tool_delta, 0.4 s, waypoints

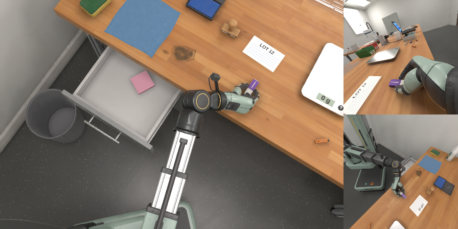R 254 1206 375, 46 62 64, 81 0 -58, 8, tips 16 31 125, 15 65 126, 6 43 75, -10 40 66. Camera 1491, -1 97 23, 100 1 0

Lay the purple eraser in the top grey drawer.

R516497481500500500492t501517494i502483495m500500497r500500497
